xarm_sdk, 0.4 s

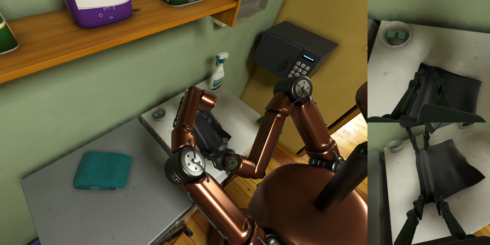R 538 61 29, 62 -17 -76, -21 -98 5, 30. L 779 -6 33, 43 -4 -90, -17 -99 -3, 29. Camera 330 475 842, 42 -43 -80, -65 -76 7
right.set_servo_cartesian([537.9, 61.5, 29.2, 176.3, -40.2, -9.9])
right.set_gripper_position(184)
left.set_servo_cartesian([779.2, -6.5, 32.5, -178.0, -25.7, -10.5])
left.set_gripper_position(180)

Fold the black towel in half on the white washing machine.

right.set_servo_cartesian([535.8, 51.8, 28.1, 176.8, -40.0, -10.4])
right.set_gripper_position(98)
left.set_servo_cartesian([777.6, -16.6, 30.3, -177.0, -25.8, -10.9])
left.set_gripper_position(79)
